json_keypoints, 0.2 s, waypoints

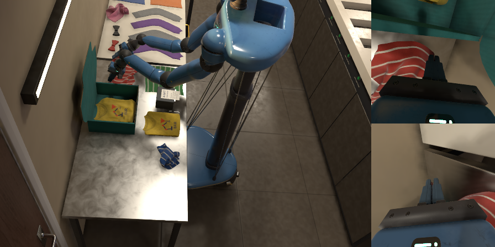R 718 -177 67, 69 40 -60, -55 -24 -80, 6. L 670 26 77, 42 10 -90, 88 22 43, 2. Base. Camera 52 1448 1653, 4 -62 -79, -96 -23 13
{"right": {"points": [635.3, -225.9, 138.3, 725.5, -174.2, 76.9, 711.2, -180.6, 56.1]}, "left": {"points": [619.5, 13.3, 185.5, 679.4, 28.2, 82.0, 660.3, 23.5, 72.6]}, "base": [0.0, 0.0, 0.000]}

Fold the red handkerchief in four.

{"right": {"points": [620.1, -231.6, 150.3, 710.7, -177.8, 91.7, 698.6, -183.5, 72.4]}, "left": {"points": [604.1, 8.5, 205.7, 662.3, 23.3, 101.3, 644.7, 18.9, 92.8]}}
